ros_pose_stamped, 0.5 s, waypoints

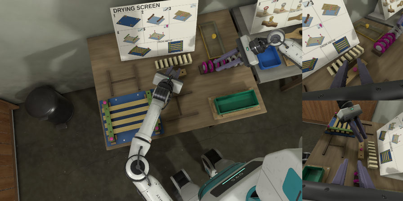R 546 -284 975, 25 68 -69, 94 -34 0, 30. L 655 -120 914, 42 -64 -65, -83 -56 1, 29. Base. Camera 366 203 1921, 21 -13 -97, -54 -84 -1
right_pose: {position: {x: 0.5465, y: -0.2843, z: 0.9750}, orientation: {x: -0.751, y: -0.528, z: -0.325, w: 0.226}}
right_gripper: {position: 0.0296}
left_pose: {position: {x: 0.6552, y: -0.1196, z: 0.9145}, orientation: {x: 0.801, y: -0.425, z: 0.370, w: 0.200}}
left_gripper: {position: 0.0294}
base: {forward: 0.0000, left: 0.0000, turn_left: 0.000}

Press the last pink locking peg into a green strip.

right_pose: {position: {x: 0.5465, y: -0.2841, z: 0.9751}, orientation: {x: -0.751, y: -0.528, z: -0.325, w: 0.226}}
left_pose: {position: {x: 0.6547, y: -0.1261, z: 0.8936}, orientation: {x: 0.799, y: -0.427, z: 0.373, w: 0.203}}
base: {forward: -0.0001, left: 0.0000, turn_left: 0.000}
